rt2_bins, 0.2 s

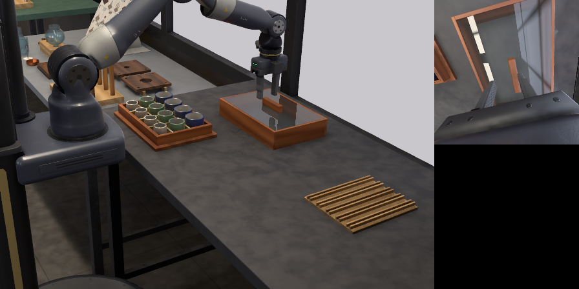R 666 -41 113, 0 0 -100, 100 8 0, 49. Base. Camera -392 -1458 790, 47 76 -44, 86 -52 3

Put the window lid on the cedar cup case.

0 140 126 129 128 128 118 142 128 128 128
